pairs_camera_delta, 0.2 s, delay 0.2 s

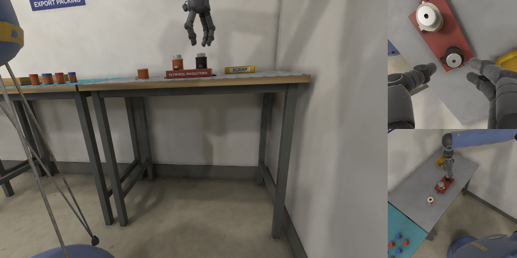R 28 -386 828, 6 95 32, 67 -27 69, 59, tips 0 -42 176, 15 40 178, -15 40 178. Base. Camera 845, -5 -95 -31

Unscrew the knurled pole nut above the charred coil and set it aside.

position x=-1 y=+7 z=+3 rotation rx=+0.1 ry=+0.5 rz=+0.2 grip=-7 thumb thumb_x=+0 thumb_y=+5 thumb_z=+0 index index_x=+0 index_y=-5 index_z=+0 middle middle_x=+0 middle_y=-5 middle_z=+0 | base forward=+0 left=+0 turn_left=+0.0
